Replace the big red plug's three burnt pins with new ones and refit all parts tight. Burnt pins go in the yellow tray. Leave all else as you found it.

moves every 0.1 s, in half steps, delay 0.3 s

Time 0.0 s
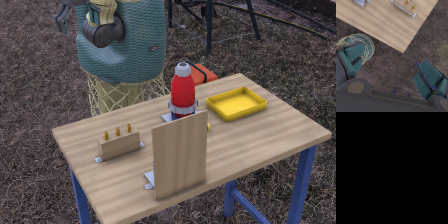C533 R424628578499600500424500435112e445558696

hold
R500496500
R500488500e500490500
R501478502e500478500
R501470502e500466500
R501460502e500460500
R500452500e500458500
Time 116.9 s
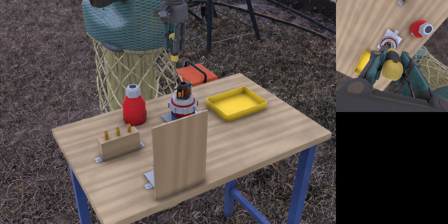C533 R503647582500600499429500570031e388555595

R502514499500492500500
R500508500500456500500e493526485
R498506501499414498500e483542477
R499506498499396498500e482546475
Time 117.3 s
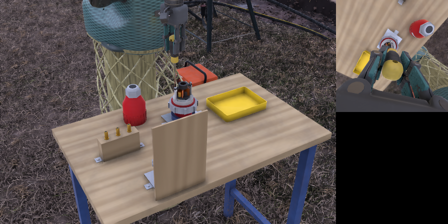C533 R503649582500600499429500570031e389555594

R499506498500392500500
R500506500500392500500e488540479
R500506500500394500500
R500506500500396500500e492538482
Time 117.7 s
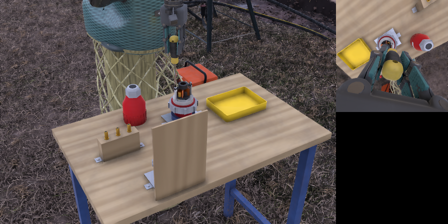C533 R503650582500600499403500524031e386562591

R500506500499396498500
R502506499499396498500e495534485
R502504499500396500500
R502504499500396500500e495534485
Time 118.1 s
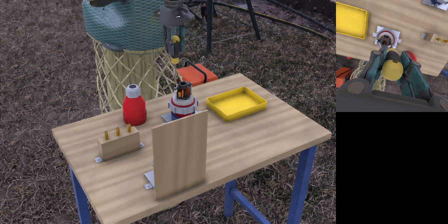C533 R503650582500600500415500448031e384569587

R500504500499396498500
R500504500499396498500e494530487
R502504499499396498500
R502504499500396500500e499528487
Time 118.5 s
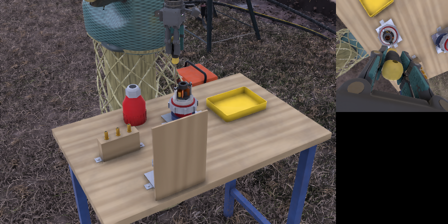C533 R503650582500600500485500401031e383577584

R503504501500396500500
R501504502499396498500e498526490
R501504502499396498500
R500504500499396498500e496528491
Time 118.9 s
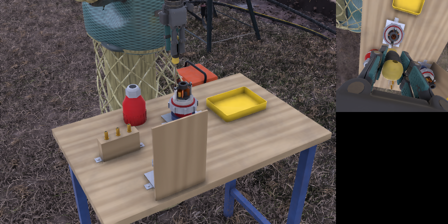C533 R503650582500600501559501419031e383582581

R502504499499396498500
R502504499500396500500
R500504500499396498500e497524493
R501504502499396498500
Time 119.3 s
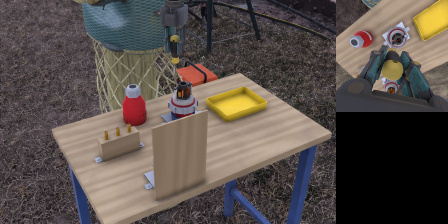C533 R503650582500600500599500484031e383587579

R500504500499404498500
R500504500499440498500e498514496
R500504500500478500500
hold
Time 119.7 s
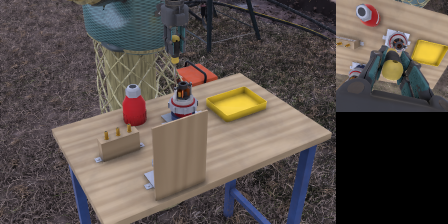C533 R503650582499600500587501549031e383589578

hold
R500494500
R501486502500506500500
R501484502500542500500
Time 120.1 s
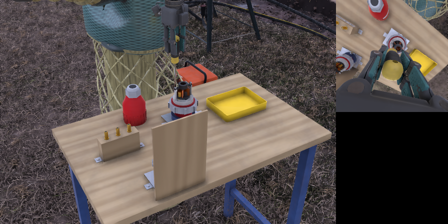C533 R503650582499600500571500571031e383591578

R501490502500582500500e498486505
R501494502500600500500e498486505
R500498500500602500500
R502500499501602502500e499480507
